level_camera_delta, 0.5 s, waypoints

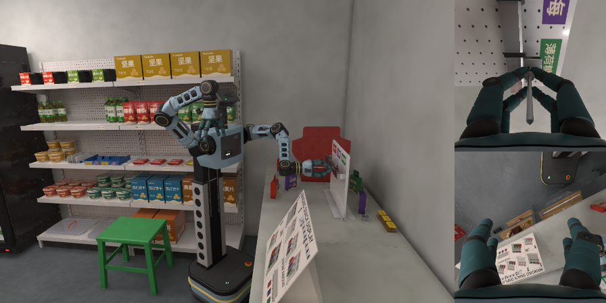R -80 239 1224, 0 100 0, 64 0 77, 112, tips 19 -66 131, 19 66 131, -19 66 131, -19 -66 131. L 507 448 1321, 98 -2 -18, -2 -100 0, 0, tips 19 7 130, 19 -10 131, -19 -6 130, -19 6 130. Base. Camera 701, -1 25 97, 100 4 0

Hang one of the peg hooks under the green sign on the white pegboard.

R500500500500500500500 L502515500500500500499t500495498i500508496m500506497r500495498 B500500500
